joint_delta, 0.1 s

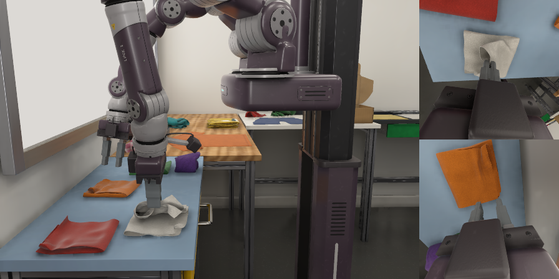R joints -16 37 56 60 24 17 -91, 484 -38 869, 14 17 -98, 99 -10 13, 32. L joints 29 59 6 126 -70 -15 40, 308 267 860, 2 -26 -97, 0 -97 26, 3. Torso joints 808. Base. Camera 183 993 1136, 0 -98 -19, -100 0 -1

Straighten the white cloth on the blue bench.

R500500500500500500501500 L533541447504373483593501 B500500500
